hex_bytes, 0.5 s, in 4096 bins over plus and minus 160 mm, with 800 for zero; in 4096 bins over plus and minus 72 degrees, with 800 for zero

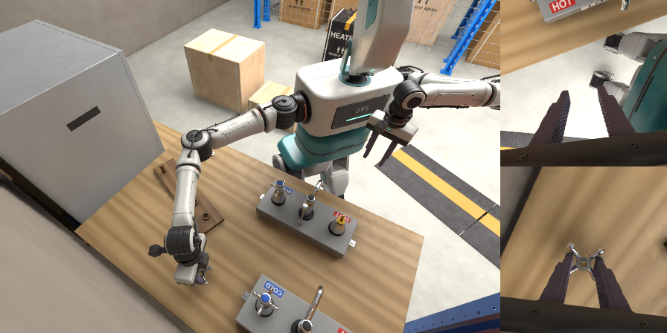R -177 826 238, 0 100 0, 16 0 99, 35. L 413 671 574, 0 100 1, -72 0 69, 45. Base. Camera 870, -2 78 63, 100 3 0

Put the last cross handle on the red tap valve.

35A99757F7FE80378ECE5800800800800800800A59800800800
